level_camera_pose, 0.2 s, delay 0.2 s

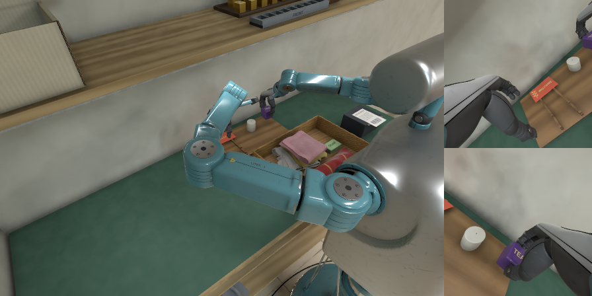R 170 720 1061, 0 100 0, -47 0 88, 41, tips 15 18 124, 21 74 126, 4 74 125. L -37 622 814, 0 100 0, 56 0 -83, 77, tips 15 -1 125, 21 -93 126, 4 -93 125. Base. Camera 794, -4 66 75, 100 6 0
R543680515500600500453500588041t500500500i500500500m500500500 L491655454500600500556500417077t500500500i500500500m500500500 B500500500

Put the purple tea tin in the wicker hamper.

R553669510500600500450501587026t500508499i500496499m500497500 Lt500499500i500501500
